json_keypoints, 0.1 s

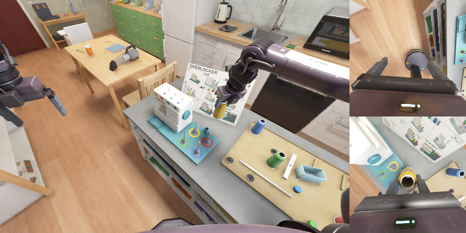R 589 -276 269, 26 3 -97, 13 -99 0, 45. L 466 384 397, -4 0 -100, 29 -96 -1, 110. Base. Head -6 48. Camera 135 -7 729, 66 -6 -75, -10 -100 0
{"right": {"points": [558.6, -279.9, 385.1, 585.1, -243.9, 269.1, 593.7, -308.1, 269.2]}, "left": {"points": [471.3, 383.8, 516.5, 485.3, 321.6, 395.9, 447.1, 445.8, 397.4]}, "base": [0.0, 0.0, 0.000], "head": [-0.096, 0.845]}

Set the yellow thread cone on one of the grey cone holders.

{"right": {"points": [570.6, -232.6, 387.8, 593.7, -197.9, 271.9, 609.0, -250.5, 272.2]}, "left": {"points": [471.3, 383.7, 516.7, 485.3, 321.4, 396.1, 447.1, 445.6, 397.5]}}
